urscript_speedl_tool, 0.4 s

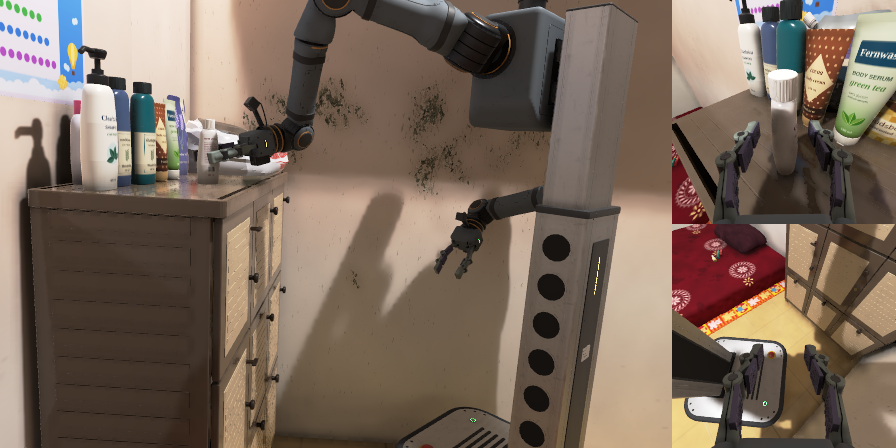R 339 335 1331, -50 67 -55, -74 0 68, 55. L -266 41 1019, -75 26 -60, -62 0 78, 65. Camera 1049, 1 16 99, 100 -6 0

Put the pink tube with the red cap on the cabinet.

speedl(in_tool([0.000, 0.000, 0.000, 0.00, 0.00, 0.00]), a=5) # right
rq_move(123) # right
speedl(in_tool([0.002, 0.000, -0.027, 0.00, 0.00, 0.00]), a=5) # left
rq_move(100) # left
